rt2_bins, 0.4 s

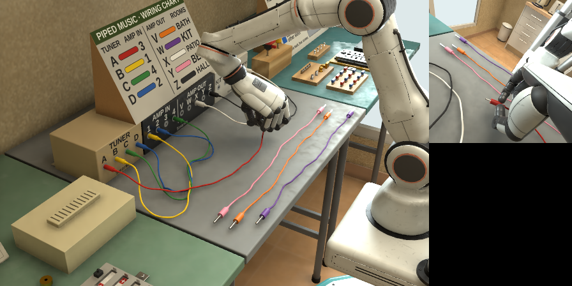R 485 -91 37, 4 -18 -98, -98 -20 -1, 0, tips 24 53 154, 26 78 156, 9 64 89, -15 61 80, -31 60 72. Base. Camera -89 1112 800, 45 -72 -52, -85 -53 0

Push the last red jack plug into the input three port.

0 153 165 136 129 128 215 255 128 128 128 128 128 128 128 128 128 128 128 128 128 128 128 128 128 128
